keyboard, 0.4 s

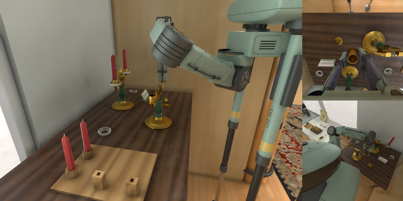R 61 233 893, 1 100 3, -23 3 -97, 28. Base. Camera 440, 0 38 92, 100 0 0

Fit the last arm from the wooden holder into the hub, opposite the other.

> f6 x13
